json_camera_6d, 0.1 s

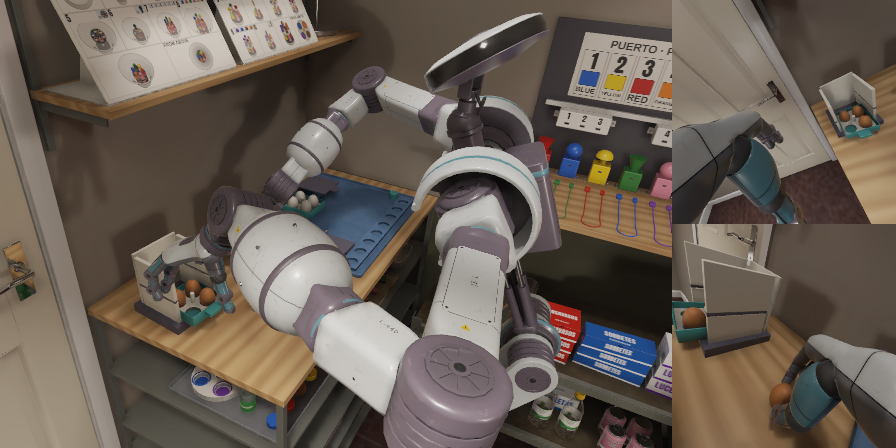R -299 95 1561, -8 95 31, -100 -6 -7, 18, tips 22 31 153, 23 86 155, 9 54 86. L -273 141 966, -6 86 51, 96 20 -22, 119, tips 22 14 152, 30 -130 154, 6 -130 154. Base. Camera 931, 5 -86 -51
{"right": {"position": [-0.299, 0.095, 1.561], "rotation": [0.051, 0.318, -0.947, -0.995, -0.063, -0.075], "gripper": 0.018, "thumb": [0.022, 0.031, 0.153], "index": [0.023, 0.086, 0.155], "middle": [0.009, 0.054, 0.086]}, "left": {"position": [-0.273, 0.141, 0.966], "rotation": [0.289, -0.472, 0.833, 0.955, 0.201, -0.217], "gripper": 0.119, "thumb": [0.022, 0.014, 0.152], "index": [0.030, -0.130, 0.154], "middle": [0.006, -0.130, 0.154]}, "base": [0.000, 0.000, 0.000]}

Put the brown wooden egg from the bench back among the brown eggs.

{"right": {"position": [-0.299, 0.095, 1.561], "rotation": [0.051, 0.318, -0.947, -0.995, -0.063, -0.075], "gripper": 0.004, "thumb": [0.023, 0.041, 0.151], "index": [0.024, 0.075, 0.153], "middle": [0.009, 0.054, 0.084]}, "left": {"position": [-0.274, 0.141, 0.966], "rotation": [0.289, -0.472, 0.833, 0.955, 0.201, -0.217], "gripper": 0.119, "thumb": [0.022, 0.014, 0.152], "index": [0.030, -0.130, 0.154], "middle": [0.006, -0.130, 0.154]}, "base": [0.000, 0.000, 0.000]}
